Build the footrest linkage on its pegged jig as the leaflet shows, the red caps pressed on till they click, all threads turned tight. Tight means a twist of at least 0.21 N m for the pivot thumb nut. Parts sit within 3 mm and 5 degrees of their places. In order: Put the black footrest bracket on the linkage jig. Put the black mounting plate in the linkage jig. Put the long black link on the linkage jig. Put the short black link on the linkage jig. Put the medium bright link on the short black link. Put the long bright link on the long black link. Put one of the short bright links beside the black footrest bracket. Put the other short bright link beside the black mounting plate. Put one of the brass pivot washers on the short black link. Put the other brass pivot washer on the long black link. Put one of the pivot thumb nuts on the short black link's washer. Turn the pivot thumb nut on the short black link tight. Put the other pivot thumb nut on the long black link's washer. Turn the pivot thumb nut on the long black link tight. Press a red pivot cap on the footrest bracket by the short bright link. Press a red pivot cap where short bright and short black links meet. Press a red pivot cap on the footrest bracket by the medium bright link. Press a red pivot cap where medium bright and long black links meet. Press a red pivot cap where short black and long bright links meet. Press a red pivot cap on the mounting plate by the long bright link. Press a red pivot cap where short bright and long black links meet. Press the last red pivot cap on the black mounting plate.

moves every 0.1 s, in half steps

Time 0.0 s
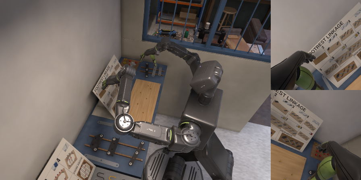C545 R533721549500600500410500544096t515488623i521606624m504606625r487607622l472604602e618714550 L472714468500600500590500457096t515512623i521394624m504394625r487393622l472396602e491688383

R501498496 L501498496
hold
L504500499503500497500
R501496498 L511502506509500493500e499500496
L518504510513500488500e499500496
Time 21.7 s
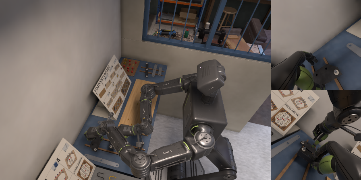C545 R481765412468594505407467515000t515541624i524554625m506554626r490542556l478541551e530729479 L444770413500600500596500473067t515494624i524412625m506412625r490460566l478461560e512708345

R543464594499472502500e509480630
R548476599500470500500e524484636
R548490599500470500500e541488637
R546494599500470500500e556484636
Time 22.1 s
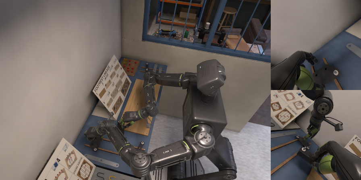C545 R491761432466594498406466494000t515541624i524554625m506554626r490542556l478541551e535726508 L444770414500600500596500473067t515494624i524412625m506412625r490460566l478461560e512708345

R548496599500470500500e573480636
R547498601501470498500e591476634
R548498599501470498500t501516494m500492496r500501500e606472626
R548498599498470499500e623468613
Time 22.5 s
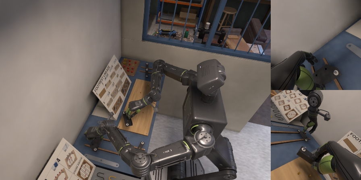C545 R501761453468594491409467473000t515541624i524554625m507554626r490543556l478541551e554721536 L444770414500600500596500473067t515494624i524412625m506412625r490460566l478461560e512708345

R548498598498470499500e635462598
R547496597500472500500e640452583
R547496597500478500500
R547496597500486500500
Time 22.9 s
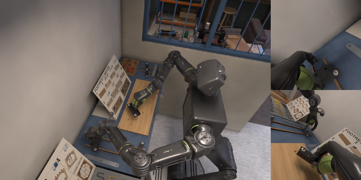C545 R511761474470594485416467457000t515541624i524554625m507554626r490543556l478541551e583712554 L444770414500600500596500473067t515494624i524412625m506412625r490460566l478461560e512708345

R545496594
R545498594498498499500
R545498594
R545498594
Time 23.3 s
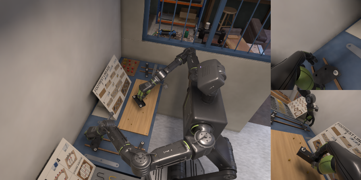C545 R521761495471594484416467456000t515541624i524554625m507554626r490543556l478541551e612706557 L444770414500600500596500473067t515494624i524412625m506412625r490460566l478461560e512708345

R544498587
R540498580
R527496556
R513496524
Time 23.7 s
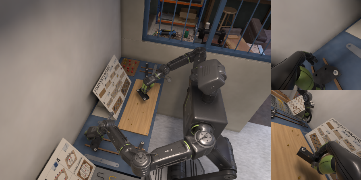C545 R528761510471594484416467456000t515541624i524554625m507554626r490543556l478541551e629702554 L444770414500600500596500473067t515494624i524412625m506412625r490460566l478461560e512708345

hold
hold
hold
hold
hold
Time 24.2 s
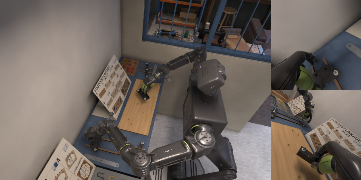C545 R529761510471594484416467456000t515541624i524554625m507554626r490543556l478541551e629702554 L444770414500600500596500473067t515494624i524412625m506412625r490460566l478461560e512708345

R501496496 L502496494
R502496494
hold
hold
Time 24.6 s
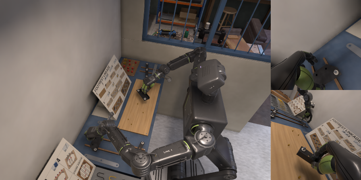C545 R529761509471594484416467456000t515541624i524554625m507554626r490543556l478541551e629702554 L444770414500600500596500473067t515494624i524412625m506412625r490460566l478461560e512708345

R504496506
R518496538e533506490
R534496573e558512480
R545496590e568518471
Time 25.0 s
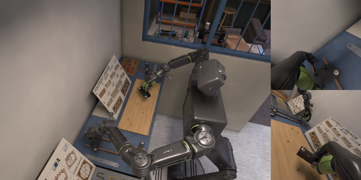C545 R532761518471594484416467456000t515541624i524554625m507554626r490543556l478541551e636703551 L444770414500600500596500473067t515494624i524412625m506412625r490460566l478461560e512708345

R548496593e561524471
R546498592e547530474
R543502589e533530480
R535524570502500501500
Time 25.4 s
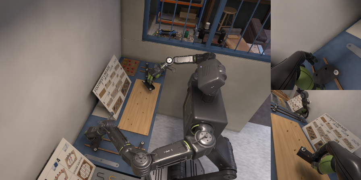C545 R542761538471594484417467456000t515541624i524554625m507554626r490543556l478541551e646709546 L444770414500600500596500473067t515494624i524412625m506412625r490460566l478461560e512708345

R525544549
R514548526
R506540508
R503522499
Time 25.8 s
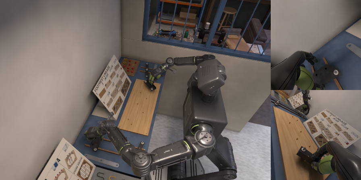C545 R545771545471594484417467456000t515541624i524554625m507554626r490543556l478541551e646713545 L444770414500600500596500473067t515494624i524412625m506412625r490460566l478461560e512708345

L501498496
hold
hold
hold
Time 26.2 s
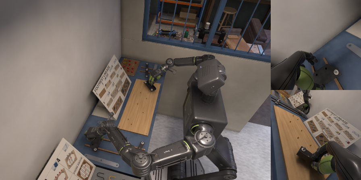C545 R546772545471594485417467456000t515541624i524554625m507554626r490543556l478541551e646713546 L444770413500600500596500473067t515494624i524412625m506412625r490460566l478461560e512708345

R503500499
R504504499502500501500
R506506502
R506506502502498501500
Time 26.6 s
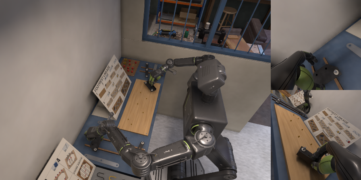C545 R546774545471594485417467456000t515541624i524554625m507554626r490543556l478541551e646713545 L444770413500600500596500473067t515494624i524412625m506412625r490460566l478461560e512708345

R503504499
R499502497
R499502497
R501504498
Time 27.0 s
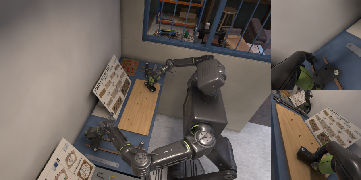C545 R546775545471594485417467455000t515541624i524554625m507554626r490543556l478541551e646713546 L444770413500600500596500473067t515494624i524412625m506412625r490460566l478461560e512708345

R501506496
R503508499
R503504499
hold
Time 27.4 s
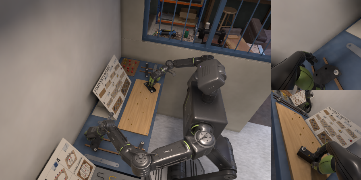C545 R546777545471594485417467455000t515541624i524554625m507554626r490543556l478541551e645714546 L444770413500600500596500473067t515494624i524412625m506412625r490460566l478461560e512708345

hold
Rt502514495 L502516494501500503500
R501494498t501507498i499497499m499497499 L503534491501500504500
Rt500499500i500501500m500501500 L505542491501500504500
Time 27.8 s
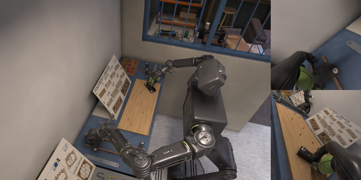C545 R546777545471594485417467455000t515540625i524555625m507554626r490543556l478541551e645714546 L445775412498600500596502473067t515494624i524412625m506412625r490460566l478461560e512710344

R503490499t500498500i500503500m500503500 L504534495
R503482499t500496500i500504500m500504500 L503526497501500503500
R501472498t500494500i500507500m500507500r500499502l500499502 L501518498
R501464496i500504500m500505499r500500504l500499503
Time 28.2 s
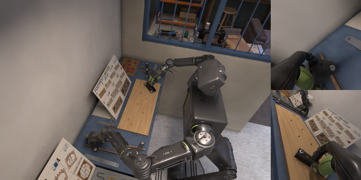C545 R546773545470594486417467455011t515535625i524561625m507560626r490542557l478541552e646713546 L445781412497600501596503473067t515494624i524412625m506412625r490460566l478461560e513714344

R501460496m500502499r500499503
R503474499r500498506l501499505 L501498498
R503490499
Rr500500503l501499504
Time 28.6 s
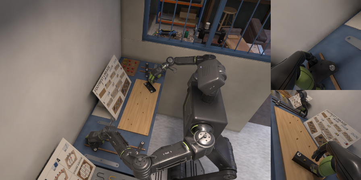C545 R546769545471594486417467455014t515533625i524561625m507561625r490541564l479539558e647712545 L445781412497600501596503473067t515494624i524412625m506412625r490460566l478461560e513714344

Rr500500502l500500502
Rr500500502
Rl500500501
R501496498
R498496499
hold
R501498498
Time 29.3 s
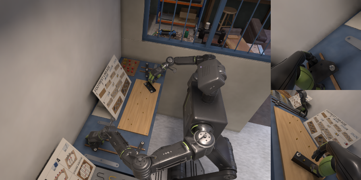C545 R546769545471594485417467455014t515533625i524561625m507561625r490540566l478539560e647712545 L445781412497600501596503473067t515494624i524412625m506412625r490460566l478461560e513714344

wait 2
Rt500499500i500502501m499499500
Rt499489502i499513503m499494496
Rt500474502i497528502m498482476
Rt500463499i494537498m499484461
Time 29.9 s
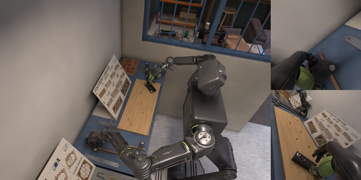C545 R546769545471594485417467455027t514522627i523575628m506552617r490540566l478539560e647712545 L445781412497600501596503473067t515494624i524412625m506412625r490460566l478461560e513714344

Rt501466497i495530496m500493460
Ri494517496m501499477
Rm501499491
Rm501500495
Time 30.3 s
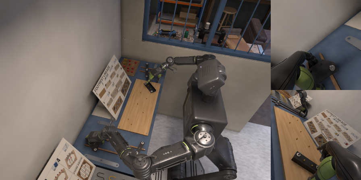C545 R546769545471594485417467455071t515489623i516605624m506543578r490540566l478539560e647712545 L445781412497600501596503473067t515494624i524412625m506412625r490460566l478461560e513714344

hold
L501500498
L501502498
L501504498
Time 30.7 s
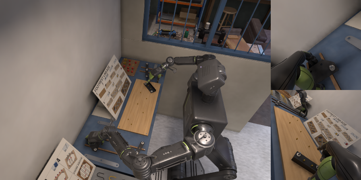C545 R546769545471594485417467455072t516488623i515605624m506544574r490540566l478539560e647712545 L445781412497600501596503473067t515494624i524412625m506412625r490460566l478461560e513714344

L501506498
L503498499
hold
hold
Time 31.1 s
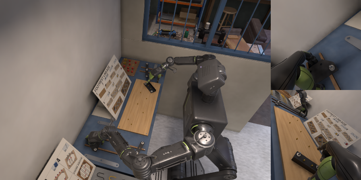C545 R546769545471594485417467455072t515488623i515605624m506544574r490540566l478539560e647712545 L445781412497600500596503473068t515495624i524412625m506412625r490460566l478461560e513714345

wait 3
Rt499511501i500494501 L501496498t500495500i500505500m501505500
R500494500t500516500i500488501 L501494498
R497482514501506496500t500515498i500488501 Lt500495500i500505500m500505500
R494470534503514492500t500511493i500492499 Lt500495500i500505500m500505500
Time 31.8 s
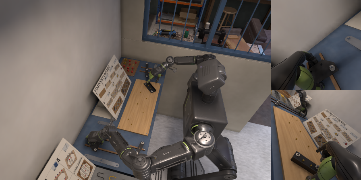C545 R545767547471595486416468456051t515503623i515593626m506544574r490540566l478539560e647711545 L445781412497600501596503473059t515490624i524417625m507417625r490460566l478461560e513714344

R491476562506520489500t500512485i500490489 Li500505500m500505500
R487488586507524487500t500510486i500489484 Lt500501500i499500500m500501500
R485496598505526485500t501511490i501490484 Lt500495500i500501500m500501500r500500499l501500499
R483498602503528484500t501508496i501491492 Lt500490499i500503499m500503499r500500497l501500497
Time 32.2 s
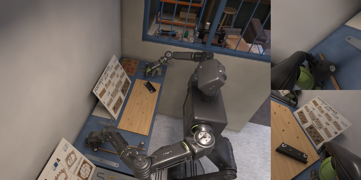C545 R543765564479598494407478470030t516517608i515579610m506544574r490540566l478539560e641708549 L445781412497600501596503473056t515490624i523418625m506419626r490460566l479461560e513714344

R483498602503528484500t501505498i500501501
R484498600505528485500t501507498i500498499m500500498r500500498l500500498 Lt501490499i500505500m500505499r500500497l501500497
R484498600505528485500t500498499i501498498m500499500r500500501l501500500 Li499506500r500500497l501500497
R485504597503526484500t499499500i501493497m500500499r500500499l501500499 Lr500500497
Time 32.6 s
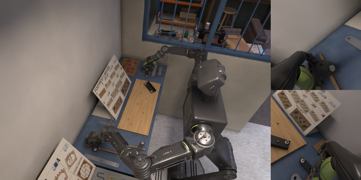C545 R540765587489599498401489490021t517524606i516575608m506544573r490540565l479539559e630705553 L445781412497600500596503473054t515488624i524419625m507419625r490460562l479461556e513714344

R488520583501524485500t499500500i501494498m500500497r500500497l501500497 Lr500500497l500500498
R491538561501520485500t500502500m500500497r500500497l501500497 L501496496r500500497l500500498
R496542530501516490500t500499500i500499500m500500502r500500502l500500502 L501486496
R499538508503512492500t501500500i500501501r500500502l500500503 L503474499r500499498l500499498
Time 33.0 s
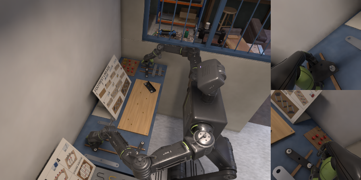C545 R538772601499600499400499505019t516523606i517569606m506543572r490540563l479539557e618705556 L444780412497600500596503474054t515488624i523419625m507419625r491461558l479461553e513714344

R503522499r500500502l500500502 L508450503500496500500
Rr500500501l500500501 L518434509500490500500
R503496499 L539432527500482500500r499499499l500499499
L563446543500476500500e489468526
